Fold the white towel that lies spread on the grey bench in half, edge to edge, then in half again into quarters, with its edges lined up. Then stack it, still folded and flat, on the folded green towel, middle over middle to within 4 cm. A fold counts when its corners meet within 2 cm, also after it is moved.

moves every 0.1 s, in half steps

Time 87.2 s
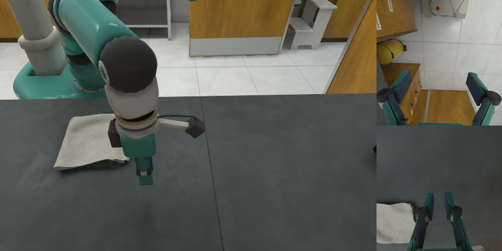C543 R480599321500600500508500400020e442547381 L503565483500600500495500600096e449524527

R512498486
hold
hold
R525508523500500500518
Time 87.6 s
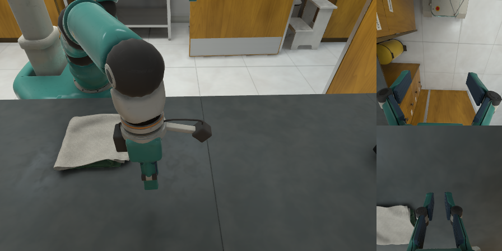C543 R482598319500600500508500400020e444551379 L503565483500600500495500600096e449524527

R553518545500500500535
R564522558
R565524556500500500540
R563526554500500500538
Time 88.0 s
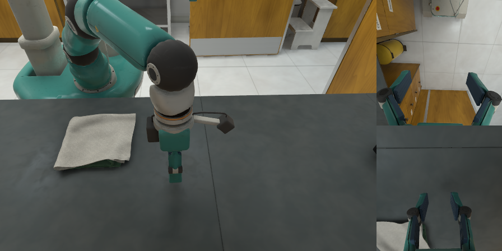C543 R495604330499600500508500400048e448547384 L503565483500600500495500600096e449524527

R563528554500500498540
R563528556500500498528
R557528552
R535518531
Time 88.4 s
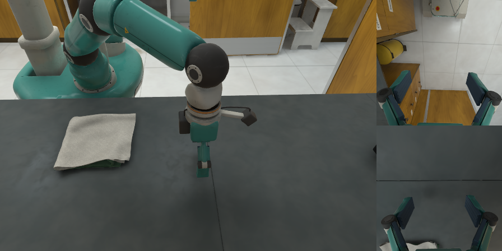C543 R508610342500600500508500400090e454547388 L503565483500600500495500600096e449524527

hold
R498496500
hold
hold
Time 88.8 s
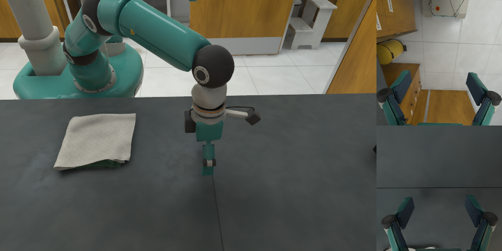C543 R510611343500600500508500400090e454547389 L503565483500600500495500600096e449524527

hold
hold
hold
hold
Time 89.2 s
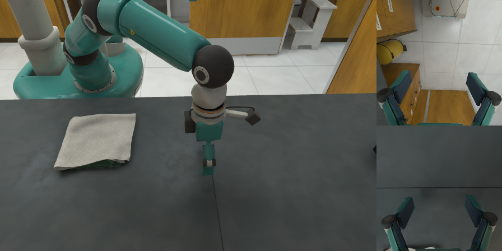C543 R510611343500600500508500400090e454547389 L503565483500600500495500600096e449524527

hold
hold
hold
hold
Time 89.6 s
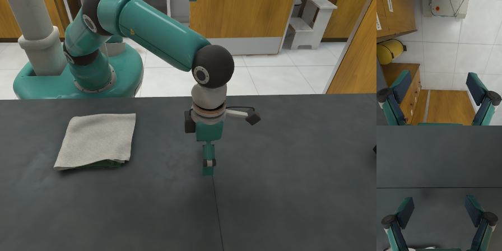C543 R510611343500600500508500400090e454547389 L503565483500600500495500600096e449524527

done
